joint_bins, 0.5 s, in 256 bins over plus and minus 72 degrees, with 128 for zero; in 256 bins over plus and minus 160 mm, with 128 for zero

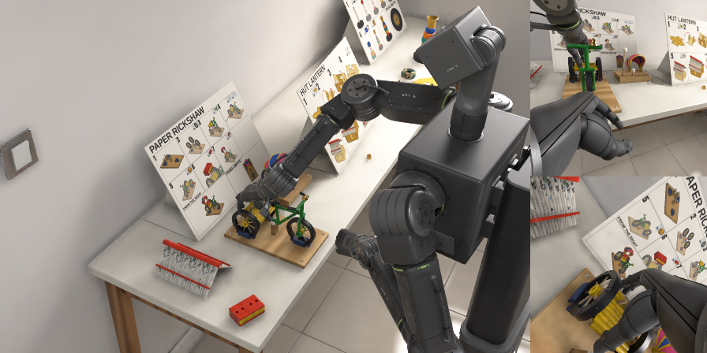R joints 85 0 -121 77 48 -67 90, 559 27 852, 3 -25 -97, 100 8 1, 77, tips 12 -5 105, 20 85 105, 5 85 105, -8 36 47, -19 34 44. L joints -30 10 -37 128 -9 -43 57, 286 -50 841, 8 -71 -70, -99 -11 0, 10, tips 13 -24 105, 13 -55 106, 5 -36 62, -8 -34 55, -18 -33 50. Torso joints 759. Base. Camera -263 1076 1984, 48 -64 -60, -80 -60 0

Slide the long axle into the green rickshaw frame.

137 129 136 135 136 120 123 254 129 127 128 128 128 128 128 129 128 128 127 132 128 127 131 128 128 128 128 128 127 128 30 128 128 128 128 128 128 128 128 128 128 128 128 128 128 128 127 128 128 128
